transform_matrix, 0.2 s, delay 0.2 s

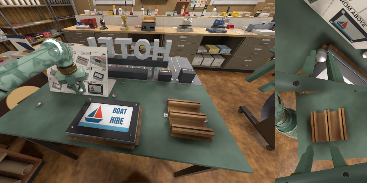R 400 -365 275, 1 44 -90, 100 0 1, 35. L 542 309 107, 0 1 -100, 34 -94 -1, 25. Base. Head 0 44. Camera 181 0 450, 72 0 -70, 0 -100 0
right matrix: 0.000 1.000 0.006 0.400 0.898 -0.003 0.439 -0.365 0.439 0.005 -0.898 0.275; gripper: 0.035
left matrix: 0.939 0.344 -0.002 0.542 0.344 -0.939 0.014 0.309 0.003 -0.014 -1.000 0.107; gripper: 0.025
base: 0.000 0.000 0.000
head: 0.001 0.768

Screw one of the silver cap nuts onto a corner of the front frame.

right matrix: 0.000 1.000 0.006 0.399 0.898 -0.003 0.440 -0.365 0.440 0.006 -0.898 0.275
left matrix: 0.922 0.388 0.004 0.550 0.388 -0.922 0.007 0.281 0.006 -0.005 -1.000 0.091; gripper: 0.015
